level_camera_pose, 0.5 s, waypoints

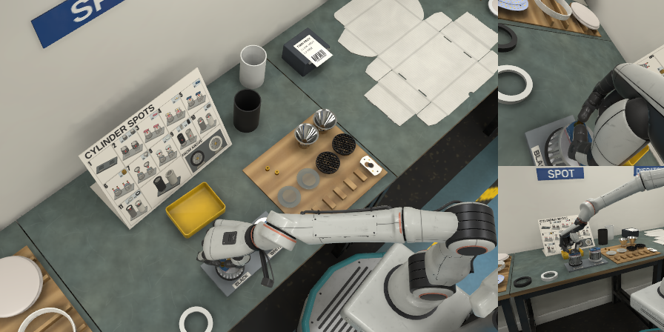R -10 1479 440, -1 100 -1, -99 -1 13, 0, tips 24 52 154, 26 80 156, 9 62 91, -14 58 82, -31 59 74. Base. Camera 1566, 4 89 45, 100 -4 0
R498870360499600499401499513000t500500500i500500500m500500500r500500500l500500500 B500500500

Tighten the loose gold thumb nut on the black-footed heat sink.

R498870360500600500419499558000t501507497i501492496m500502498r500503498l500500499
